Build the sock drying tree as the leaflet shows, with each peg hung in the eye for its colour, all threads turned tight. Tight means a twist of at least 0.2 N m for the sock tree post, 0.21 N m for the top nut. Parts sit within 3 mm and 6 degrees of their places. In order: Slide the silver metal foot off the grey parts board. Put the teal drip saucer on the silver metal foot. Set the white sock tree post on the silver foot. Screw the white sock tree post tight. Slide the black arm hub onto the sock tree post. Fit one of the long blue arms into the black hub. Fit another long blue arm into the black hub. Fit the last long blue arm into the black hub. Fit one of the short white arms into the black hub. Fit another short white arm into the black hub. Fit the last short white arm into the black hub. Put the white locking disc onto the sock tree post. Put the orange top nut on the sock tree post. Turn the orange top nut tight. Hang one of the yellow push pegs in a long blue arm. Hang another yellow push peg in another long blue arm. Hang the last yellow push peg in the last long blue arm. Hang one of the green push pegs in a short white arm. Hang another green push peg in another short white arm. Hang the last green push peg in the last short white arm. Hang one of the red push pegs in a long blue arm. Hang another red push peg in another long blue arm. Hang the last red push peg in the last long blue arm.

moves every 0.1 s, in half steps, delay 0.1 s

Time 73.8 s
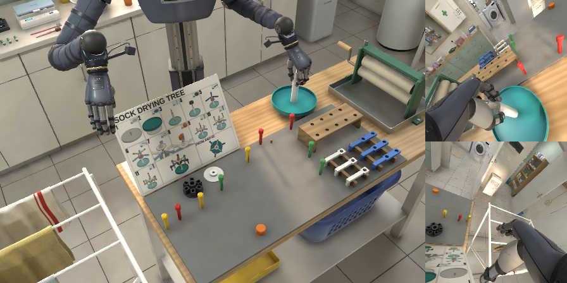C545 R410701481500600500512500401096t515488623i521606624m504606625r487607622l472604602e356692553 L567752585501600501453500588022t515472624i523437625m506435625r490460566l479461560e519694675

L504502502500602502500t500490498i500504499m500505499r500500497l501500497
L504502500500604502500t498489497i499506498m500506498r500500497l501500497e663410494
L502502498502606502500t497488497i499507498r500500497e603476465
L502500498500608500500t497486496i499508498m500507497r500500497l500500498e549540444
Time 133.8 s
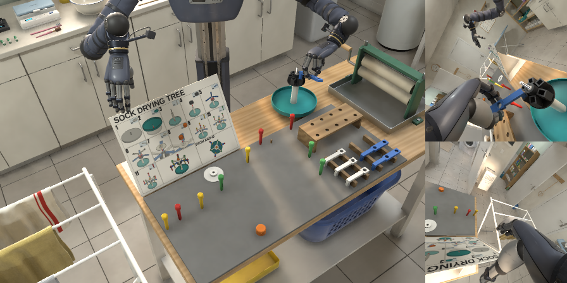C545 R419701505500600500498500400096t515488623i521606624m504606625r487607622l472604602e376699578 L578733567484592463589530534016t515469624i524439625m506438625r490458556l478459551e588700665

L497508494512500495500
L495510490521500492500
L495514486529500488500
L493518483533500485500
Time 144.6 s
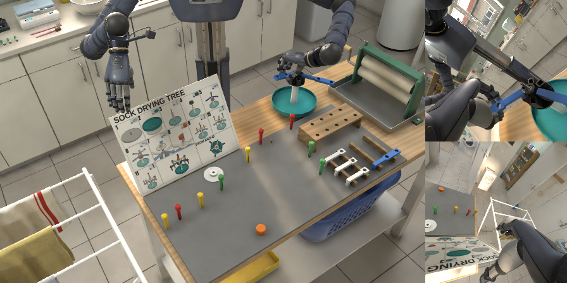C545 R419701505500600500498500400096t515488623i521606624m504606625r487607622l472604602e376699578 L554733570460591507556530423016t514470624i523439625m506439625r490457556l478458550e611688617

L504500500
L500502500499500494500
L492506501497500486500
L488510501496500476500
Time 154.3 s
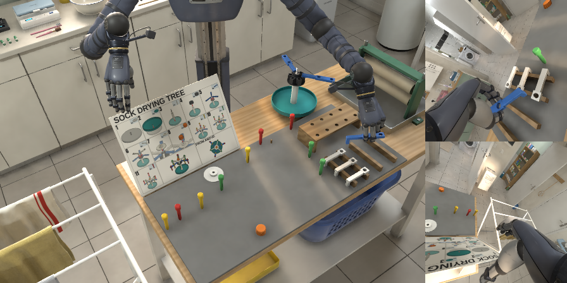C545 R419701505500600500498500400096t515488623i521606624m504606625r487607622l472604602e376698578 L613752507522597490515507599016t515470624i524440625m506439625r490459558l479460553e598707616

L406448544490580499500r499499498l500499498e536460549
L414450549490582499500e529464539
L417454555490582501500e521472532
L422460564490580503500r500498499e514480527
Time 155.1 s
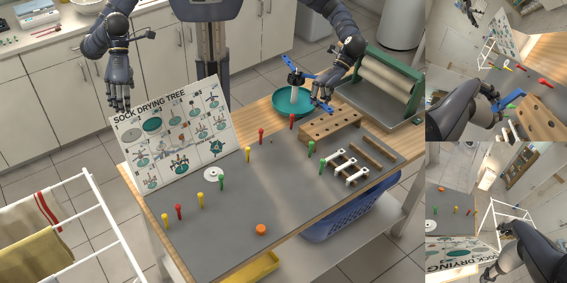C545 R419701505500600500498500400096t515488623i521606624m504606625r487607622l472604602e376698579 L576733532491592463596518521016t515470624i524440625m506439625r490457556l478458551e606697630

L446482594493580509500
L447484598495582512500
L449486598497580512500
L452488592497576512500
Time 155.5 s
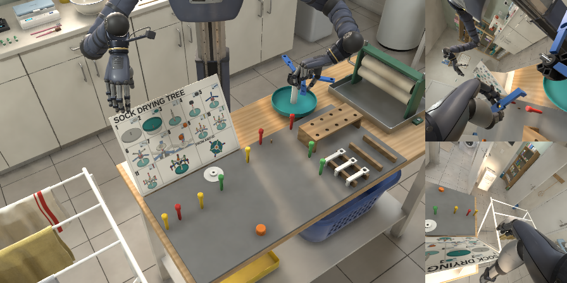C545 R419701505500600500498500400096t515488623i521606624m504606625r487607622l472604602e376698579 L564729553465589471590524463016t515470624i524440625m506439625r490457556l478458551e607695631

L457490583499570512500e511486485
L469502556501550508500e515478483
L483516529502526504500e515476487
L495514512502510502500e511484493
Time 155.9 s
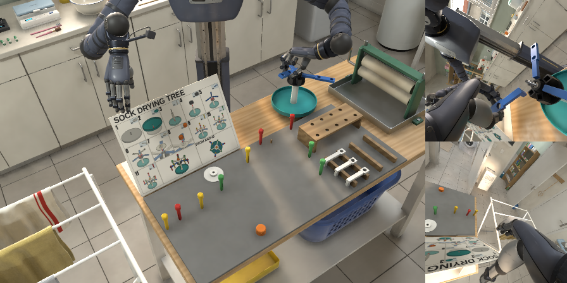C545 R419701505500600500498500400096t515488623i521606624m504606625r487607622l472604602e376698579 L555729568450586489564528429016t515470624i524440625m506439625r490457556l478458551e609691629

L500506504
hold
hold
L502500500500498500500
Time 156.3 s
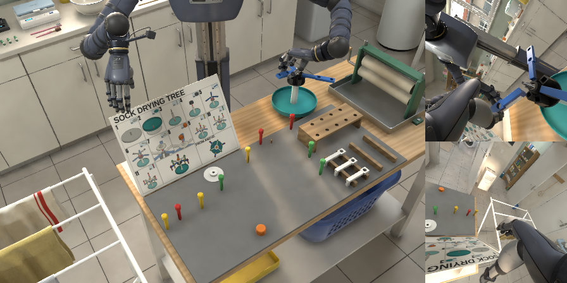C545 R419701505500600500498500400096t515488623i521606624m504606625r487607622l472604602e376698578 L555730569449586490562529427016t515470624i524440625m506439625r490457556l478458551e610691628

L502500502502494500500
L502506502
L500510500
L500512500
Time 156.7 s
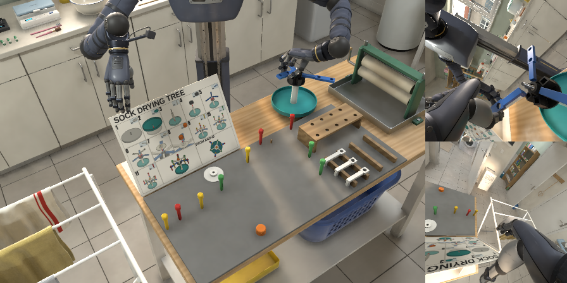C545 R419701505500600500498500400096t515488623i521606624m504606625r487607622l472604602e376698578 L555731570450586490564529429016t515470624i524440625m506439625r490457556l478458551e609691629

L500510500
L500506500
L500504500
L502504500t504479493
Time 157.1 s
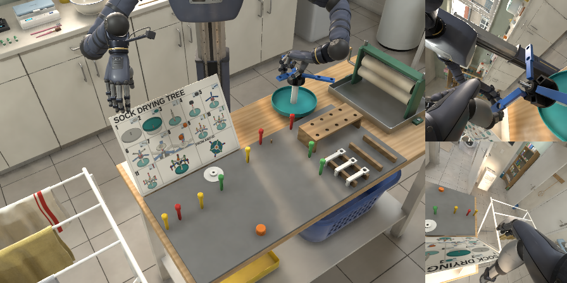C545 R419701505500600500498500400096t515488623i521606624m504606625r487607622l472604602e376698578 L555733569450586490564529429016t515470624i524440625m506439625r490457556l478458551e609692629

L504502500
L504500500
L502500500500500498500
L498504502501500492500
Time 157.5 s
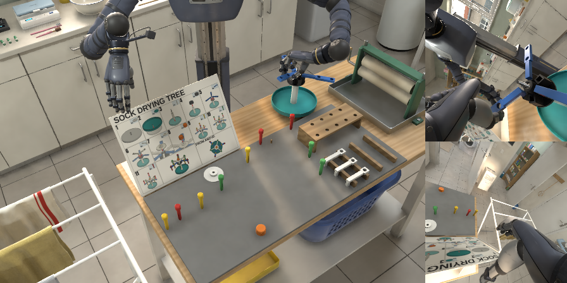C545 R419701505500600500498500400096t515488623i521606624m504606625r487607622l472604602e376698578 L556733569450586490564529429016t515470624i524440625m506439625r490457556l478458551e609692629

L494506501499500484500
L488510501498500476500
L486514501499500470500
L484516503499500466500
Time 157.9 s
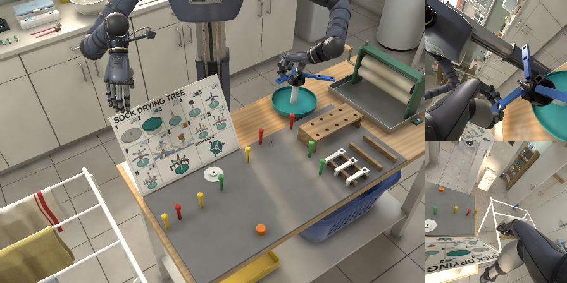C545 R419701505500600500498500400096t515488623i521606624m504606625r487607622l472604602e376698578 L554736569465593489568518429016t515470624i524440625m506439625r490457556l478458551e610690627

L484518501499500464500
L486518501499500468500
L490516501498500476500
L494508501499500486500
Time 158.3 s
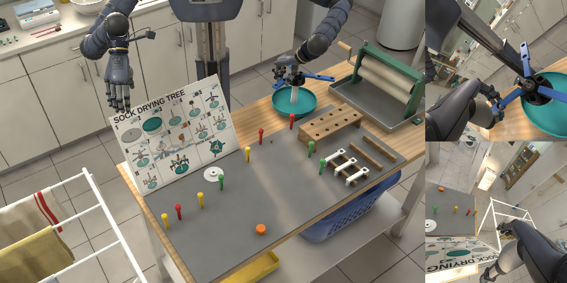C545 R419701505500600500498500400096t515488623i521606624m504606625r487607622l472604602e376698578 L552740569487599488570501429016t515470624i524440625m506439625r490457556l478458551e611689623

L498502502
hold
hold
L500500500
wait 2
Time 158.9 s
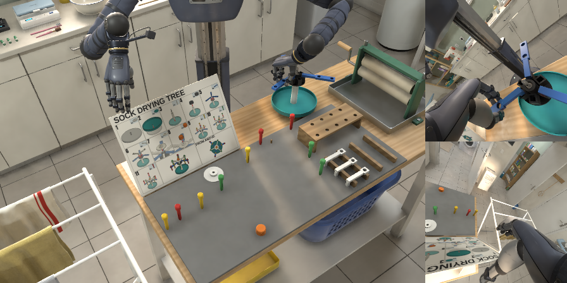C545 R419701505500600500498500400096t515488623i521606624m504606625r487607622l472604602e376698578 L552740570490599488570499429016t515470624i524440625m506439625r490457556l478458551e610690622

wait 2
L500504500
L500508502502498500500
L500510502
L500510502
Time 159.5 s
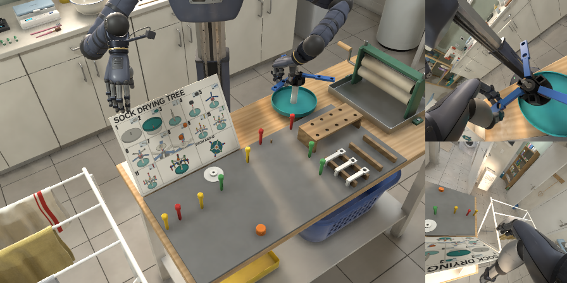C545 R419701505500600500498500400096t515488623i521606624m504606625r487607622l472604602e376698578 L552742570490599489571500430016t515470624i524440625m506439625r490457556l478458551e610690622

L500508500
hold
hold
hold
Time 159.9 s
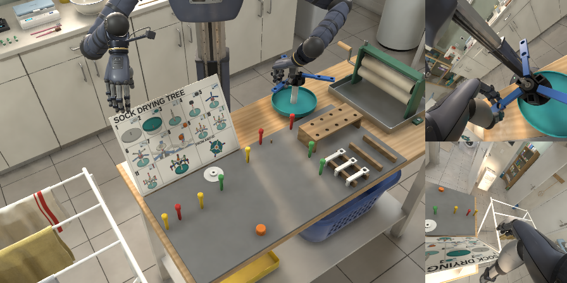C545 R419701505500600500498500400096t515488623i521606624m504606625r487607622l472604602e376698578 L552743570490599489571500430016t515470624i524440625m506439625r490457556l478458551e610691622

L500498502t501489497i498506498m500504498
Lt499500500i500501500m500501500
L500498500t500502500i500498500m500499500
Lt501502500i501497500m500497500
Lt501503500i500496500m500496500
L498496500t500507500i500491500m500491500r500501502l500501501
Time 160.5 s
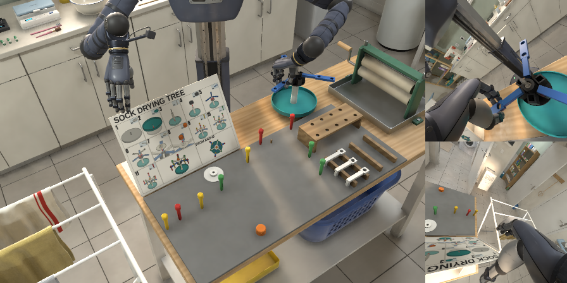C545 R419701505500600500498500400096t515488623i521606624m504606625r487607622l472604602e376698578 L552742570490599489571500430021t515473624i524437625m506437625r490457556l478458551e610691622

L498472498500498500500t500512500i500486500m500486500r500504503l501503503
L503448492500492500500t500509500i500488500r500501505l501502505
L514448477502472498500r500501504
L523466462502452498500r500499505l500500503
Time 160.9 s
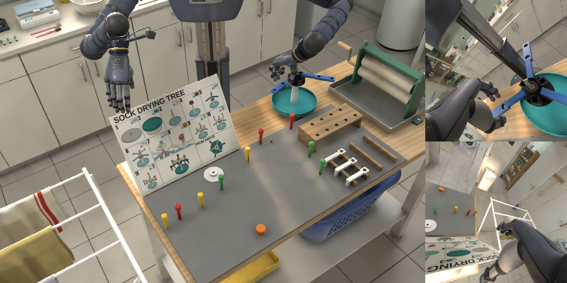C545 R419701505500600500498500400096t515488623i521606624m504606625r487607622l472604602e376698578 L552735568490599489574500433045t515483624i524424626m506423625r490459560l479461554e612687622

L531494448502436498500r500501505l500499503
L535518441504426498500l500500503
L538530437504422500500r500500502
L538532437502422500500r500500501
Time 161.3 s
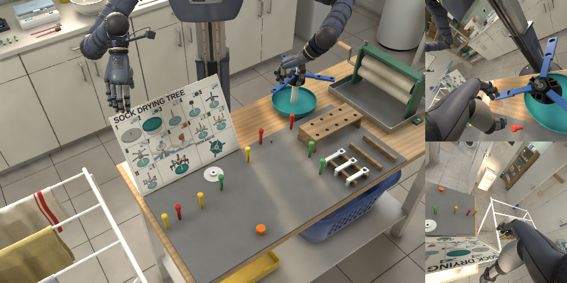C545 R419701505500600500498500400096t515488623i521606624m504606625r487607622l472604602e376698578 L559735557497599489597500476047t515484624i524422626m506422625r490460565l478460558e611688626

L536532437502422498500l500500501
L538532435502420498500
L538532435502420500500
L538532435502422502500
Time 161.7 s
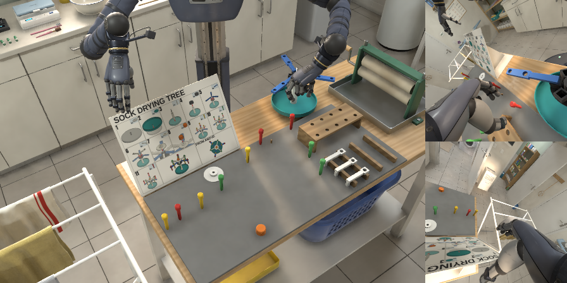C545 R419701505500600500498500400096t515488623i521606624m504606625r487607622l472604602e376698578 L567742543503600492594500534047t515484624i524422626m506422625r490460566l478461559e608693628

L538530435502422502500
L538532435502422502500e471544489
L538532435502420502500e461552485
L538532435500420502500e454556476
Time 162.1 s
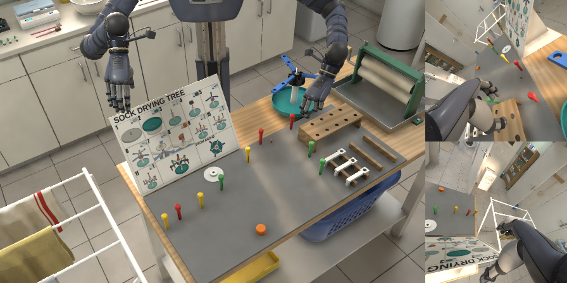C545 R420701505500600500498500400096t515488623i521606624m504606625r487607622l472604602e376698578 L576749530504600497560500580047t515484624i524422626m506422625r490460566l478461559e602702626

L538530435500422500500e447558467
L538532435500422502500
L538530435500420502500
L536532437500422502500
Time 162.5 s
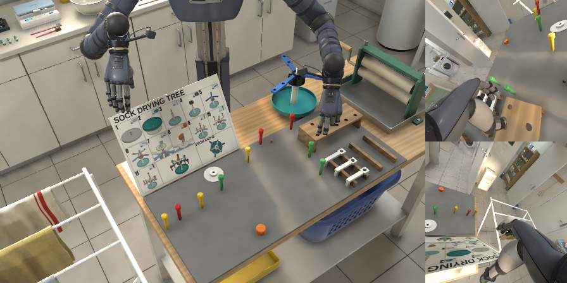C545 R420701505500600500498500400096t515488623i521606624m504606625r487607622l472604602e376698579 L584755516502600500505500600047t515484624i524422626m506422625r490460566l478461559e590714617

L534530437498424500500
L531532442498430500500
L522538460498450500500
L512542477500472498500
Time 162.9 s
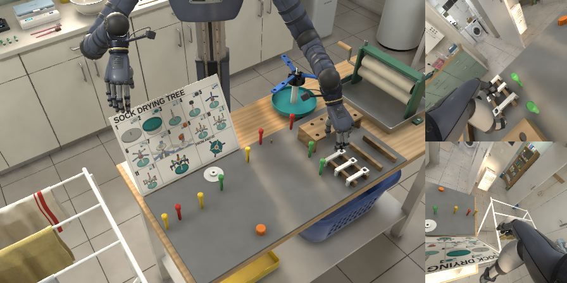C545 R419701505500600500498500400096t515488623i521606624m504606625r487607622l472604602e376698579 L591762503499600500454499589047t515484624i524422626m506422625r490460566l478461559e576721605

L505530490500488498500
hold
hold
hold
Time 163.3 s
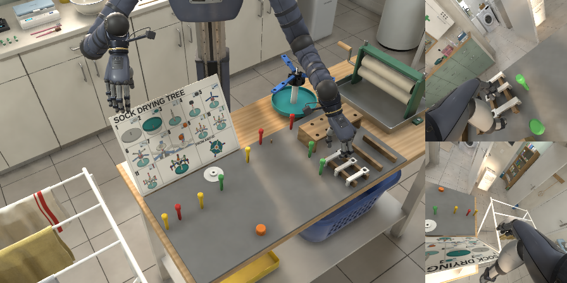C545 R420701505500600500498500400096t515488623i521606624m504606625r487607622l472604602e376698579 L592767501500600500447500585047t515484624i524422626m506422625r490460566l478461559e574722603

L498514500t500496500i499505500m501504500
L500528500500502498500t500488500i499513500m501512500
L500530500t500488500i500513500
L500524502t500489500i500513500m500512500
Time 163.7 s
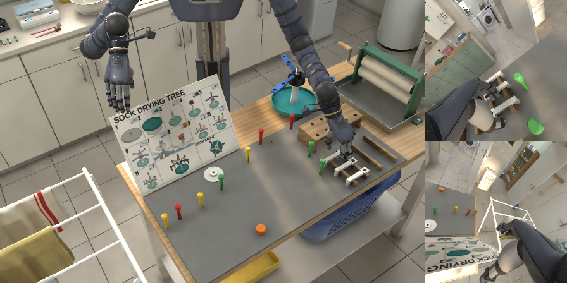C545 R419701505500600500498500400096t515488623i521606624m504606625r487607622l472604602e376698579 L592771501501600500448500585033t515478625i523431626m507430625r490460566l478461559e573723603

L500514502t500489500i500506500m500511500
Lt500491500i500506500m500505500
Lt500496500i500504500m500505500
Lt500499499i500502499m499502499
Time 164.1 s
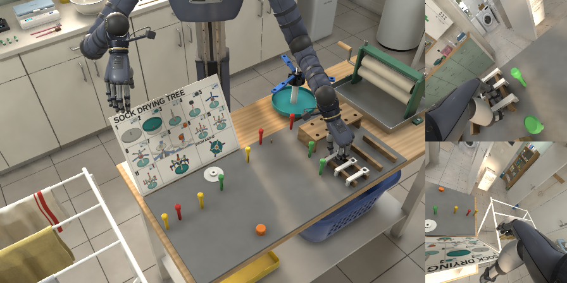C545 R419701505500600500498500400096t515488623i521606624m504606625r487607622l472604602e376698579 L592774502501600500448500585012t515467625i524440626m507440626r490460566l478461559e572723603

L500496500t500494497i499504498m499505498r500500499l501500499
L500470500t501488496i499505498m499505497r500500497l501500497
L500438504498504500500t501486496i499505498m500505498
L494414526496520498500t501488496m500505498r500500497
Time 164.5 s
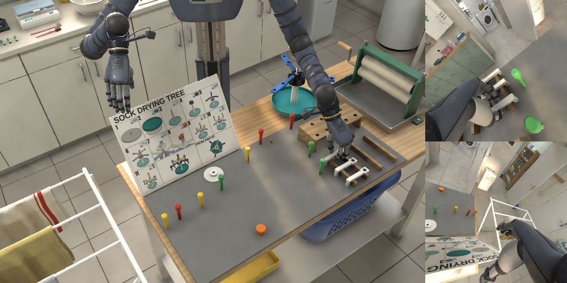C545 R420701505500600500498500400096t515488623i521606624m504606625r487607622l472604602e376698579 L592769502501600500448500585010t515466624i524441625m506442625r490460564l479461558e574722604

L488404551497540492500i499506498r500500497l501500498
L480410575495558490500m500506497l501499498
L476420590493570487500r500500497l500499498
L474428598493576487500r500500497l500500498
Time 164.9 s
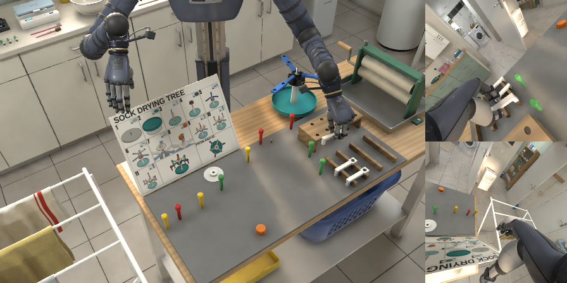C545 R419701505500600500498500400096t515488623i521606624m504606625r487607622l472604602e376698579 L589750513506600495478507597010t515466624i524441625m507441625r490460561l479460555e589715622

L472432598491576489500
L472440598489576491500r500499497l500499498e565404610
L471450600487576493500e545404604
L474460598486576497500e522420596
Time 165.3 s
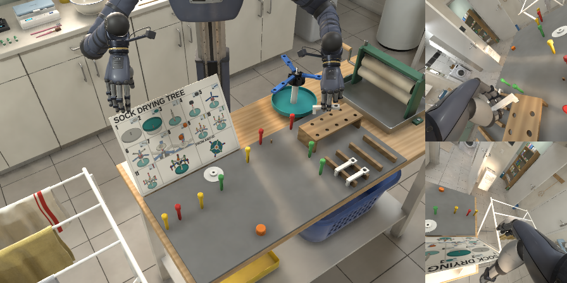C545 R420701505500600500498500400096t515488623i521606624m504606625r487607622l472604602e376698578 L584736534509598482534514593010t515466624i524441625m507442625r490459558l479459553e603696645

L476470596486574499500r499499499l500499499e497448584
L478480596484574501500
L479488599482574502500
L482490595484572505500r500498499e456524542
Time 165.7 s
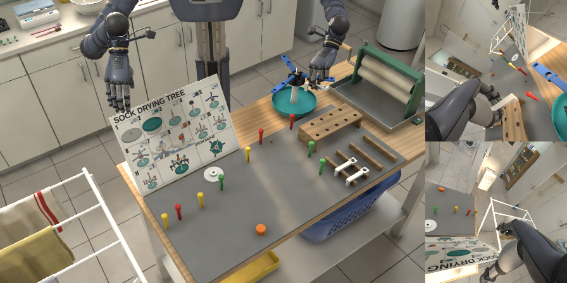C545 R419701505500600500498500400096t515488623i521606624m504606625r487607622l472604602e376698578 L578730555497595469577522559010t515466624i524441625m507442625r490458556l478458551e599689662

L483494587486566505500e462528527
L487506561492546505500
L493520534498526504500
L499518514500512502500
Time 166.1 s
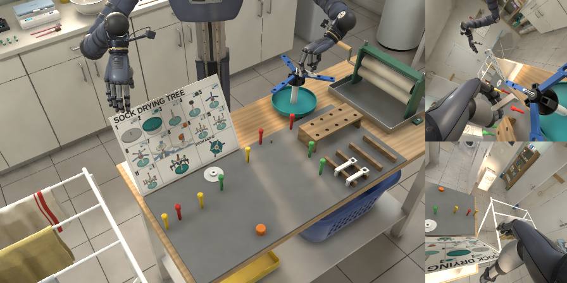C545 R419701505500600500498500400096t515488623i521606624m504606625r487607622l472604602e376698578 L574730570481591464593528522010t515466624i524441625m507442625r490457556l478458551e593693666

hold
hold
hold
hold
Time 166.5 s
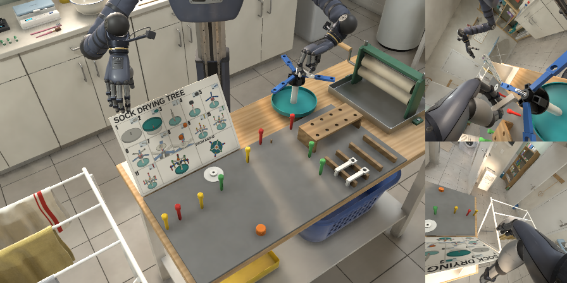C545 R420701505500600500498500400096t515488623i521606624m504606625r487607622l472604602e376698578 L574732571479591465594529519010t515466624i524441625m507442625r490457556l478458551e593693666

L500506500
L500512500500502502500
L500514500
L500510500
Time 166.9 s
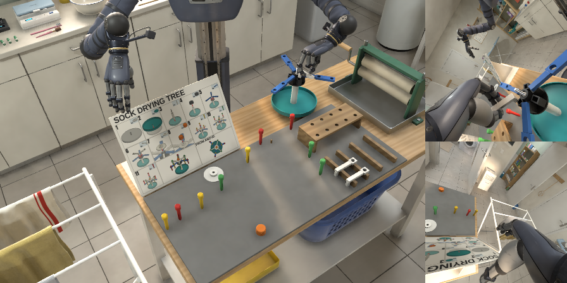C545 R419701505500600500498500400096t515488623i521606624m504606625r487607622l472604602e376698578 L574733571478591465594530518010t515466624i524441625m507442625r490457556l478458551e593694665

L500506500
L500504502
L500504502
L502502504
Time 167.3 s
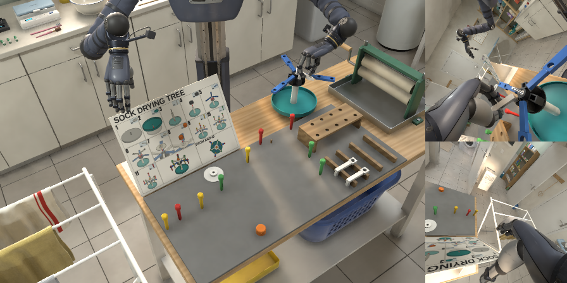C545 R419701505500600500498500400096t515488623i521606624m504606625r487607622l472604602e376698578 L574735571478591465594530518010t515466624i524441625m507442625r490457556l478458551e593694665

hold
L502502502502500498500
L498504500506500497500
L496504496513500493500
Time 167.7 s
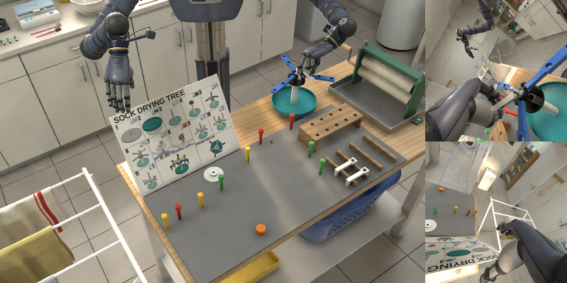C545 R419701505500600500498500400096t515488623i521606624m504606625r487607622l472604602e376698578 L574735572479592466594529519010t515466624i524441625m507442625r490457556l478458551e593694665

L495508492521500488500
L493510487527500484500
L491512485530500482500
L491514487532500481500
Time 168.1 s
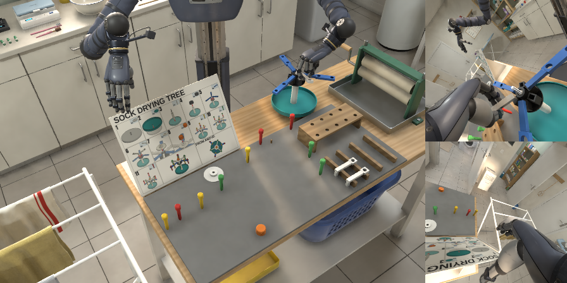C545 R419701505500600500498500400096t515488623i521606624m504606625r487607622l472604602e376698578 L573737570488597481596516522010t515466624i524441625m507442625r490457556l478458551e602688657

L493514489527500484500
L495512492521500488500
L496508496511500493500
hold
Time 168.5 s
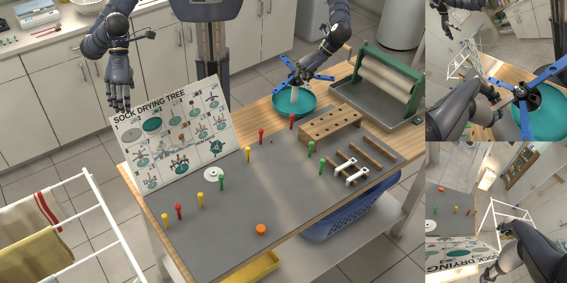C545 R419701505500600500498500400096t515488623i521606624m504606625r487607622l472604602e376698578 L572740569499600500597501524010t515466624i524441625m507442625r490457556l478458551e609683648

hold
hold
hold
hold
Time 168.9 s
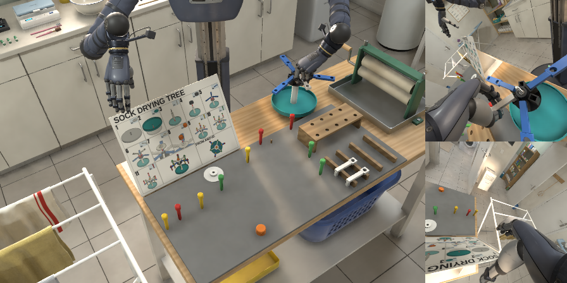C545 R419701505500600500498500400096t515488623i521606624m504606625r487607622l472604602e376698578 L572740569499600500597501524010t515466624i524441625m507442625r490457556l478458551e609683648

hold
L500502500e504492496
L500506498e504494494
L500510498
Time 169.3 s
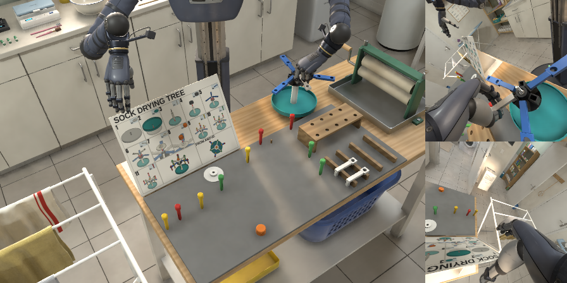C545 R419701505500600500498500400096t515488623i521606624m504606625r487607622l472604602e376698578 L572741568499600500597501524010t515466624i524441625m507442625r490457556l478458551e610682647

L500510498
L508506503500488500500
L516502505500474500500
L521500512500460500500
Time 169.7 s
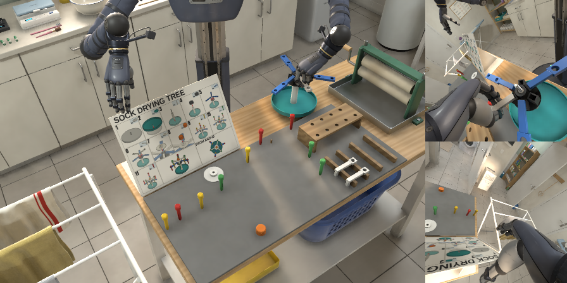C545 R419701505500600500498500400096t515488623i521606624m504606625r487607622l472604602e376698578 L574743569499600500595501532010t515466624i524441625m507442625r490457556l478458551e608684650

L525498514500450500500e455528562
L527500518500444500500e438540569
L526500520500444500500e426548566
L522500522500446498500e423546560
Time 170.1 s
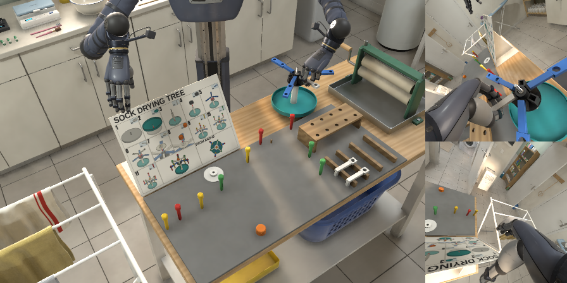C545 R420701505500600500498500400096t515488623i521606624m504606625r487607622l472604602e376698578 L579743572498600499575502566010t515466624i524441625m507442625r490457556l478458551e595692664

L518500522500450498500e433530550
L514500519500460500500e448514540
L509500515500472500500e456518524
L505500508500484500500e471516512
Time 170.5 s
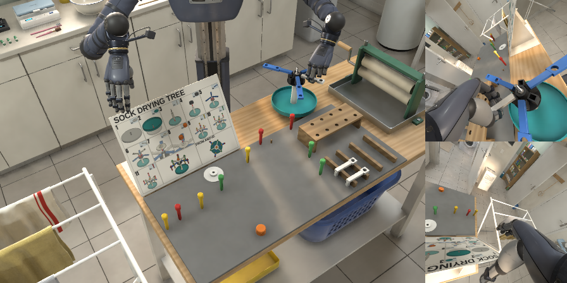C545 R419701505500600500498500400096t515488623i521606624m504606625r487607622l472604602e376698578 L582742576499600499551501586010t515466624i524441625m507442625r490457556l478458551e583697673

L502500502e490508503
Le500500498
hold
Lt501491498i499505499m499504499
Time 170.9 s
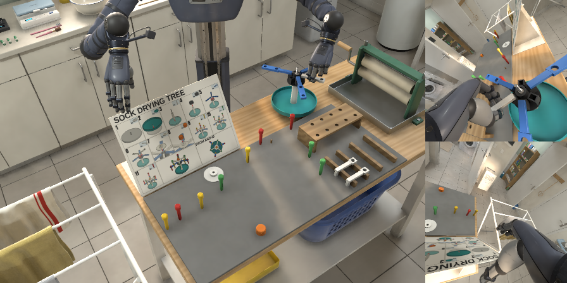C545 R420701505500600500498500400096t515488623i521606624m504606625r487607622l472604602e376698578 L583742576499600499549501587010t515466624i524441625m507442625r490457556l478458551e582698673

Lt500497499i500502499m500501499
L500498500t500501500i500499500m500499500
Lt500502500i500498500m500498500
Lt500503500i500496500m500497500
L498500502t500504500i500495500m500496500
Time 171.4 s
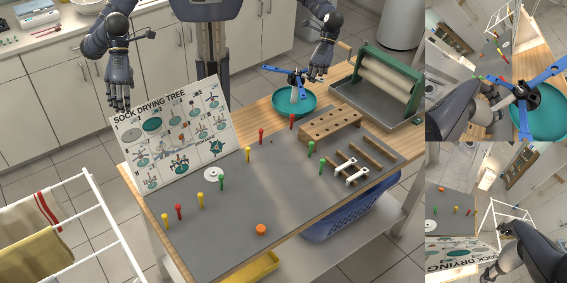C545 R419701505500600500498500400096t515488623i521606624m504606625r487607622l472604602e376698578 L583742576499600499549501587014t515468624i524440625m507440625r490457556l478458551e582698673

L498496500t500512500i500488500m500487500r500502504l501502502
L500478496500498500500t500514500i500485500m500484500r500501503l500501502
L503460484500494500500r500502507l501502505
L508466455500486500500t500506500m500494500r500500504l500500504
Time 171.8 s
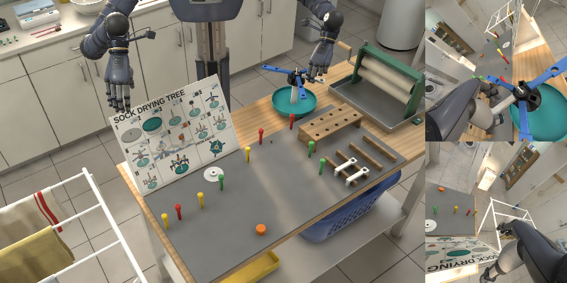C545 R419701505500600500498500400096t515488623i521606624m504606625r487607622l472604602e376698578 L583739576499600499548502588040t515480624i524426625m507426625r490458559l478459553e583697673

L517484421500476500500r500500504l500501503
L523500396500468500500r500500502l500500502
L524508384500464500500r500500502l500500502
L524512380500462498500r500500502e531534392
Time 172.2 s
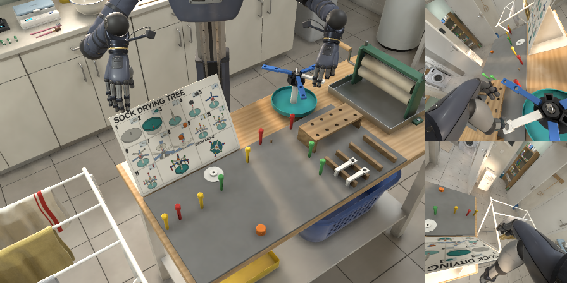C545 R419701505500600500498500400096t515488623i521606624m504606625r487607622l472604602e376698578 L586736558499600499531501595047t515484624i524422625m507422625r490459564l478460557e592703655

L524518380500460498500r500500502e518536389
L522526381500460500500r500501501l501500501e503536390
L522536385498460500500r500501501e489538393
L522546387498458498500l500501501e473542395
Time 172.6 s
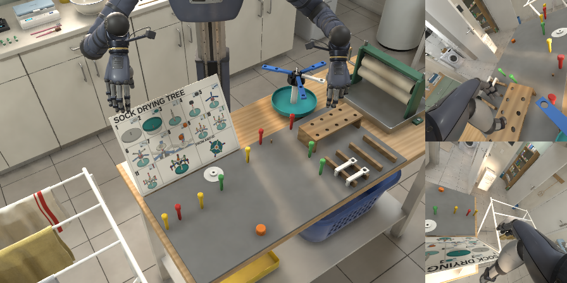C545 R419701505500600500498500400096t515488623i521606624m504606625r487607622l472604602e376698579 L591741532499600500502500600047t515484624i524422625m507422625r490459566l479460559e594710632

L520556389500458498500l500501501e459542394
L519562393500458498500
L519566397498458498500
L517566399498460498500
